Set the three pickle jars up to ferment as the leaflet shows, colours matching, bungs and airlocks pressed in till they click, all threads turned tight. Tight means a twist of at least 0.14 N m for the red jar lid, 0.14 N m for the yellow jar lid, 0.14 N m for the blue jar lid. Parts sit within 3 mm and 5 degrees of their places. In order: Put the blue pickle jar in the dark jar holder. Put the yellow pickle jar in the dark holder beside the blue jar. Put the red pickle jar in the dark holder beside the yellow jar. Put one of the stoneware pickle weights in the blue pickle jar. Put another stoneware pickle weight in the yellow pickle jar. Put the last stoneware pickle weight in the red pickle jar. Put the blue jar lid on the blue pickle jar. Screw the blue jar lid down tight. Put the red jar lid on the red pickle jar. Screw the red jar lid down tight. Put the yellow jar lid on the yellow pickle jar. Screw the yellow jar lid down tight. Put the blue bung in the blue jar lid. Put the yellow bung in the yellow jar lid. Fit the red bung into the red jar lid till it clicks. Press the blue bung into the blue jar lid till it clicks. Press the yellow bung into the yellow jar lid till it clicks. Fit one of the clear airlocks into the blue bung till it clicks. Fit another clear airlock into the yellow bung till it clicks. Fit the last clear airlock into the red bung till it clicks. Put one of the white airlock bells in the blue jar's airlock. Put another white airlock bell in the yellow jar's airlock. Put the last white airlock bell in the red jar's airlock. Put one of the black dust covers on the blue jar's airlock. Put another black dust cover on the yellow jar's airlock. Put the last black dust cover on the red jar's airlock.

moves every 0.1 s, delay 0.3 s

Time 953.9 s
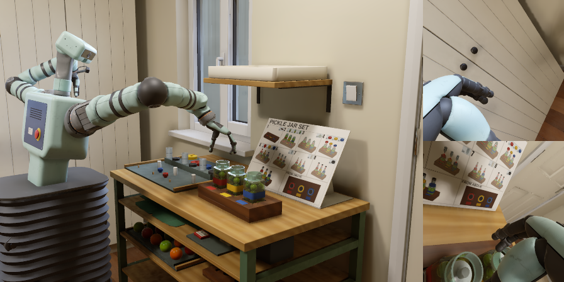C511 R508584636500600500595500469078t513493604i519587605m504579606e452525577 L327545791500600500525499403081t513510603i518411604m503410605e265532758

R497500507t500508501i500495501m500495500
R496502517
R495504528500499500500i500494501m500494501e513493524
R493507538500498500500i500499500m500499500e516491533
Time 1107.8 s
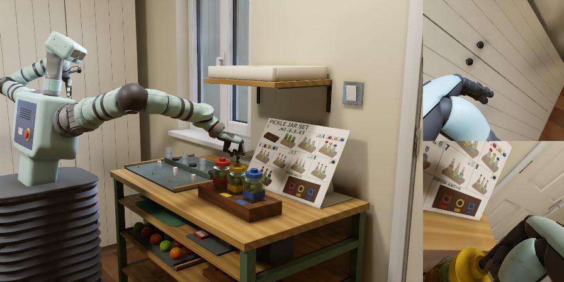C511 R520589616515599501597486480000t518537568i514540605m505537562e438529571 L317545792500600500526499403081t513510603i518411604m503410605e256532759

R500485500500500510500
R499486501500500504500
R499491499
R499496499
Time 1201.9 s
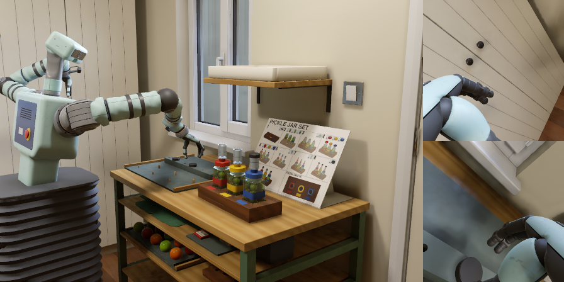C511 R476610727500600500593500537049t512508604i520570605m505570605e455539648 L317545792501600499526499403081t513510603i518411604m503410605e255532759

hold
R500499498
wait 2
R500503498
R499508498
R499513498
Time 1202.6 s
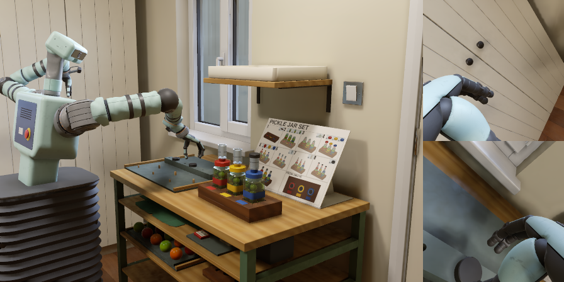C511 R476611727500600500593500537049t512508604i520570605m505570605e455539648 L317545792501600499526499403081t513510603i518411604m503410605e255532759

R499515498
R499513498
R499509498t500504500i500497500m500497500
R500504498t500509500i500491500m500492500
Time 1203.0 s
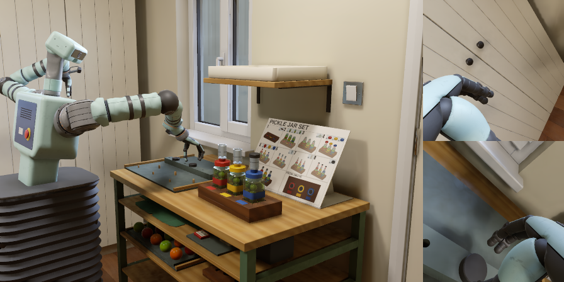C511 R476615727500600500593500537049t512508604i520570605m505570605e455541649 L317545792501600499526499403081t513510603i518411604m503410605e255532759

Rt500513500i500488500m500488500
Rt500505500i500495500m500494500
Rt500504500m500499500
Rt501507498i499498499m500499499
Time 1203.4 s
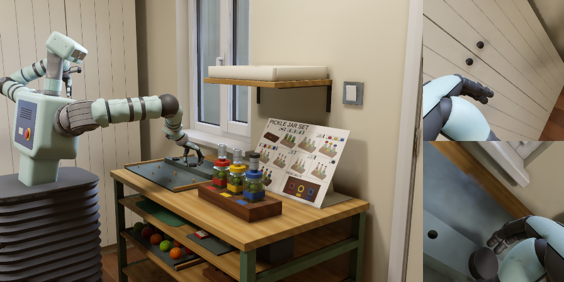C511 R476619727500600500593500537043t513512604i520567605m505567605e455544649 L317545792501600499526499403081t513510603i518411604m503410605e255532759

Rt501510498i499496499m500498499
Rm500497499
Rt501509499i500493499m500495499
hold
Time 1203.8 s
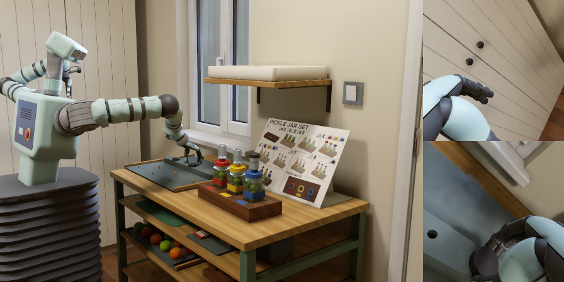C511 R476620727500600500593500537033t512517604i520563605m505562605e455544649 L317545792501600499526499403081t513510603i518411604m503410605e255532759

hold
R500491498t501510498
R501483496
R504477488500501500500
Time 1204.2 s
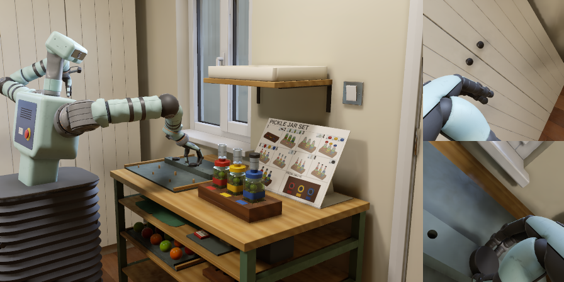C511 R476619727500600500593500537031t513518604i520562605m505561605e455544649 L317545792501600499526499403081t513510603i518411604m503410605e255532759

R508472477500503500500
R513469465500505500500
R517469456500507500500
R520471451500509500500
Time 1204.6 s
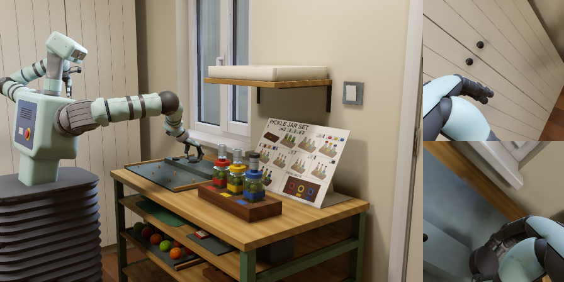C511 R477613724500600500593500536031t513518604i520562605m505561605e456540646 L317545792501600499526499403081t513510603i518411604m503410605e255532759

R521473448499512501500
R521473448499514501500
R521474448499516500500
R521474447499517500500
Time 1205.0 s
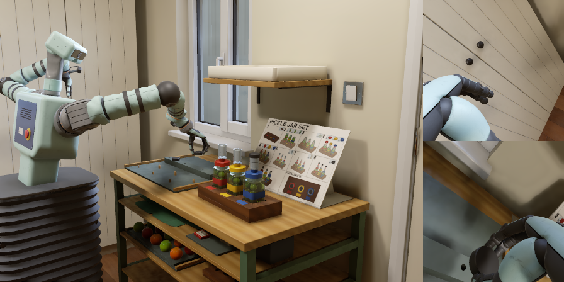C511 R483602710501600501596499529031t513518604i520562605m505561605e458530629 L317545792501600499526499403081t513510603i518411604m503410605e255532759

R520474447500518500500
R520474447500518500500
R521474447499519501500
R521474447499519501500
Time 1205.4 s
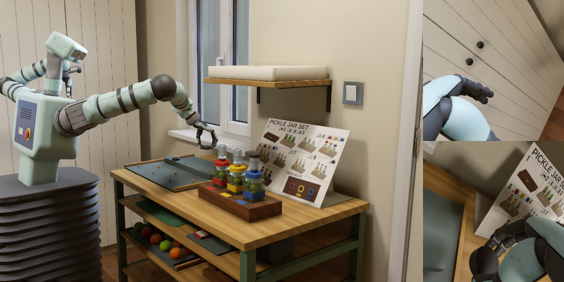C511 R493589684500600500600500504031t513518604i520562605m505561605e456524611 L317545792501600499526499403081t513510603i518411604m503410605e255532759

R521474447499518500500
R521474447499517500500
R520474447499516500500
R521476447499514499500
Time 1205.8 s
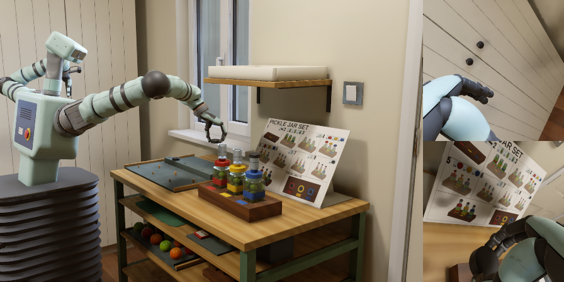C511 R502578661500600501597501476031t513518604i520562605m505561605e451521597 L317545792500600499526499403081t513510603i518411604m503410605e255532759

R521479447499512499500
R519487450499510500500
R517496456499507500500
R513509467499505500500
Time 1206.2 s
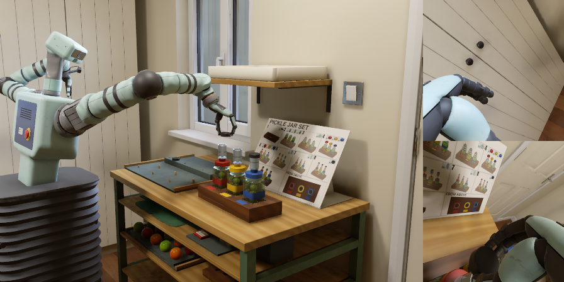C511 R511567638500600501589501454031t513518604i520562605m505561605e446520587 L317545792500600500526499403081t513510603i518411604m503410605e255532759

R508519478
R503520488499501499500
R500515495
R499507499
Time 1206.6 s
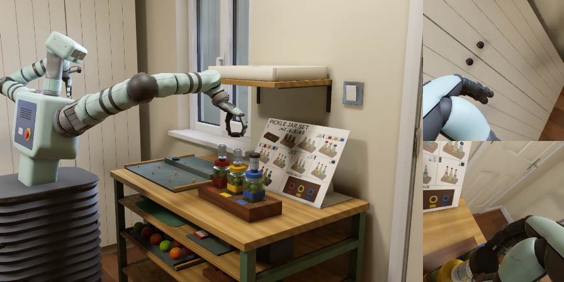C511 R519566619499600501583501444031t513518604i520562605m505561605e444523581 L317545792500600500526499403081t513510603i518411604m503410605e255532759

R499501500
hold
hold
hold
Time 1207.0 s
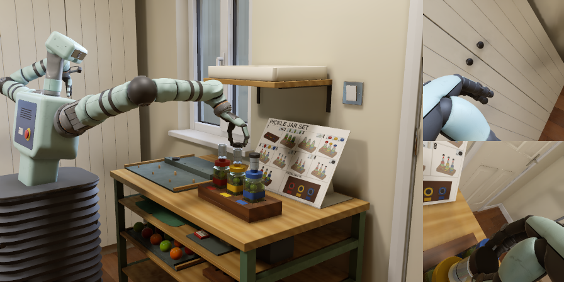C511 R520574616500600500582500443031t513518604i520562605m505561605e444525580 L317545792500600500526499403081t513510603i518411604m503410605e255532759

hold
hold
R498498500
hold
hold
R499498500
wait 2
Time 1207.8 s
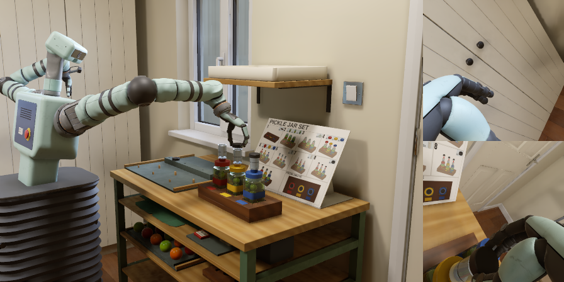C511 R520574616500600500582500443031t513518604i520562605m505561605e444525580 L317545792500600500526499403081t513510603i518411604m503410605e255532759

R499500499
R499501499
R499503499
R499504500
R499503500
R499502499
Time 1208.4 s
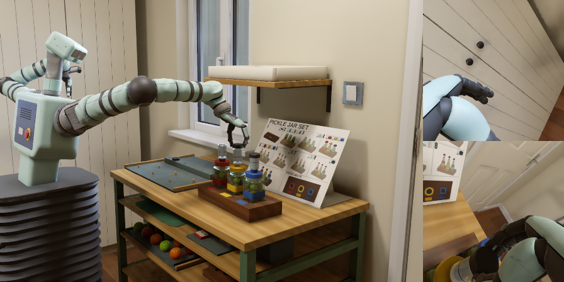C511 R520575616500600500582500443031t513518604i520562605m505561605e444525580 L317545792500600500526499403081t513510603i518411604m503410605e255532759

hold
hold
R499498500
hold
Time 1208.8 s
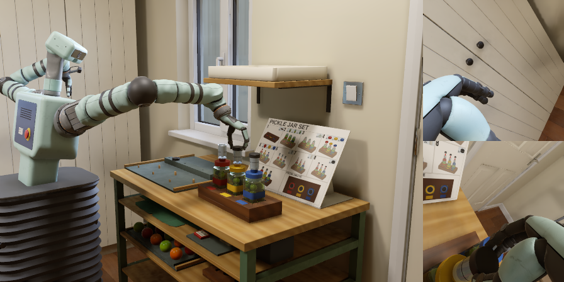C511 R520577616500600500582500443031t513518604i520562605m505561605e444525580 L317545792500600500526499403081t513510603i518411604m503410605e255532759

R499499500
R499502500
R499503499
R499502499
R499501499t500505499i499497499m500498499
Rt499500500i500499500m500499500
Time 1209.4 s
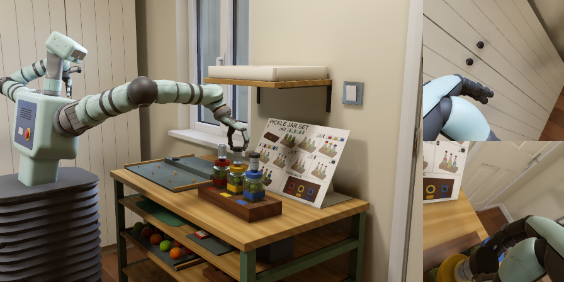C511 R520577616500600500582500443031t513518604i520562605m505561605e444525580 L317545792500600500526499403081t513510603i518411604m503410605e255532759

Rt500499500i500501500m500501500
Rt500499500i500502500m500502500
Rt500498500i500503500m500503500
Rt500497500i500503500m500503500
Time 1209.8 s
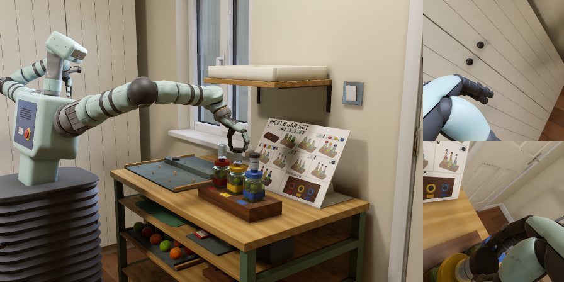C511 R520578616500600500582500443033t512516604i520563605m505562605e444525580 L317545792500600500526499403081t513510603i518411604m503410605e255532759

Rt500495500i500504500m500505500
hold
hold
hold
hold
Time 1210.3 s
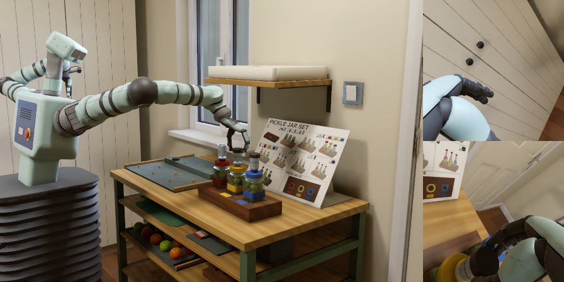C511 R520578616500600500582500443040t512513605i520566605m505566605e444525580 L317545792500600500526499403081t513510603i518411604m503410605e255532759

hold
R499491500t500497500i500502500m500502500
R498482502
R495477508500498500500m500502500
R491477517500496500500
